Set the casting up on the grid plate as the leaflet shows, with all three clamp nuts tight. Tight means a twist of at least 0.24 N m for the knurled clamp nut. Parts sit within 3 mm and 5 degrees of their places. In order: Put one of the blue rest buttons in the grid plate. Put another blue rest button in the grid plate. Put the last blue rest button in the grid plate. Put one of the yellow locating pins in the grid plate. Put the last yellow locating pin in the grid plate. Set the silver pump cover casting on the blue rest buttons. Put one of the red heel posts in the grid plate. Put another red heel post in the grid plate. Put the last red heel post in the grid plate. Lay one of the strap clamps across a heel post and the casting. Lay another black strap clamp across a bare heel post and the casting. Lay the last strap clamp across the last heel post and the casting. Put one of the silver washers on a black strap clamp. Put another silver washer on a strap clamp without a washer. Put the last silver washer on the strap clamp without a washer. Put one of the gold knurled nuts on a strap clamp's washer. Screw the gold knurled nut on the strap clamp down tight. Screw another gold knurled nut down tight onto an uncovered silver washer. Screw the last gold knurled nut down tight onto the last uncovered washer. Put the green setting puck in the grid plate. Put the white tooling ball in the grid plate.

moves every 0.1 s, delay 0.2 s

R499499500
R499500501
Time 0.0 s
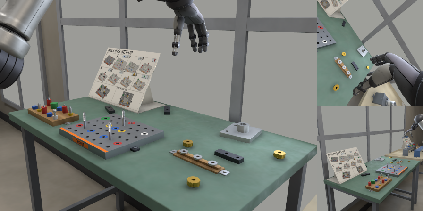C516 R517520431500600500561500579081t513490603i518589604m503590605r489590602e440469443

R500502504501499500500
R501505510503498499500
R503510518505496499500
R505515527507494498500
R506520536509492498500
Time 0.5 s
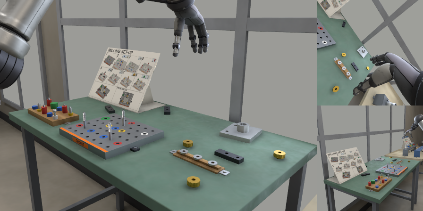C516 R518521433500600502559498580081t513490603i518589604m503590605r489590602e440469443

R506525544512491497500
R505529552514491497500
R503533560517491497500
R500535567519491497500
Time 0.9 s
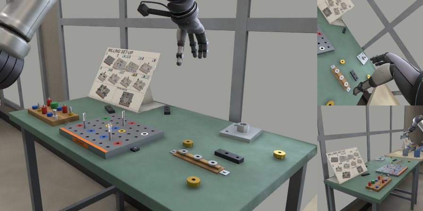C516 R520529446502599513552487585081t513490603i518589604m503590605r489590602e443471444

R496536573522492497500e513510501
R491536577523494498500e514510500
R485535581525497499500e514511500
R479534583525499501500e514512501
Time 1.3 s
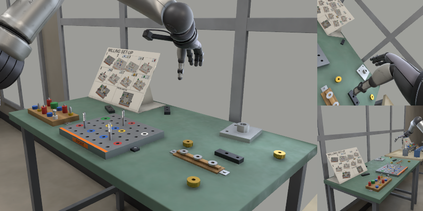C516 R520540468503594535543468584081t513490603i518589604m503590605r489590602e446474445

R473533584525502503500e515514502
R467530583524504506500e515515502
R461527581523507509500e515515502
R455523579521509512500e514515502
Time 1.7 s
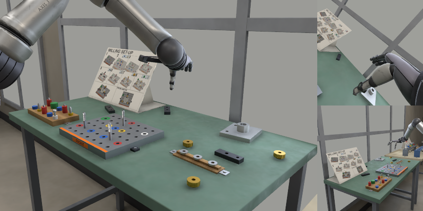C516 R514550495501581558544448573081t513490603i518589604m503590605r489590602e451478445

R449518576519510514500e513515502
R444513572516511515500e512515502
R441506569513512514500e511515502
R439499564510512512500e510514503
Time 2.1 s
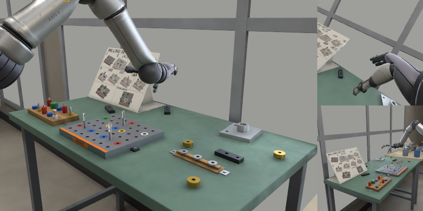C516 R500556519498567574558440555081t513490603i518589604m503590605r489590602e455483446

R442493558506513509500e509513503
R447489550501513505500e507512504
R455488540495514502500e505511505
R462488531490513499500e503509506
